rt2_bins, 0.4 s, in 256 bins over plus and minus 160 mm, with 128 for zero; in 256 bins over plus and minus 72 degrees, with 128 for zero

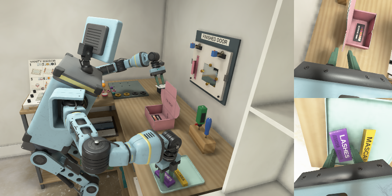R 483 -492 842, -1 0 -100, 92 40 -1, 44. L 630 187 1040, 19 -46 -87, -98 -14 -15, 29. Base. Camera 236 -1100 1549, 20 88 -43, 98 -20 4

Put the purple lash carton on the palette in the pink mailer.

0 128 128 157 128 128 128 160 128 128 128 128 128 128 187 128 128 128
